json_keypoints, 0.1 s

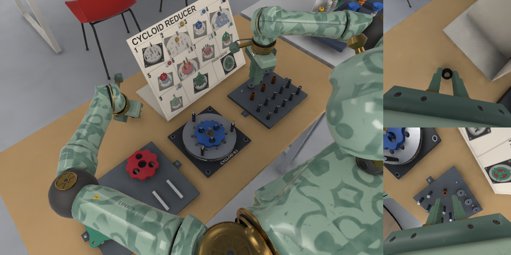R 520 -164 117, 0 0 -100, 98 -18 0, 25. L 654 240 27, 34 -28 -90, -65 -76 -1, 25. Base. Camera 66 308 754, 50 -25 -83, -48 -88 -2
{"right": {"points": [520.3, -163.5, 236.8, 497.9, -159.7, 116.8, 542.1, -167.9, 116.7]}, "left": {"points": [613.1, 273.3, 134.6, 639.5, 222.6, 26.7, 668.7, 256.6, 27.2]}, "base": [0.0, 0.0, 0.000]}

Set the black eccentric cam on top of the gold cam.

{"right": {"points": [520.1, -163.0, 236.9, 497.7, -159.3, 116.9, 541.9, -167.5, 116.8]}, "left": {"points": [602.0, 300.1, 136.8, 630.3, 251.4, 29.1, 655.7, 281.0, 29.5]}, "base": [0.1, 0.2, 0.000]}
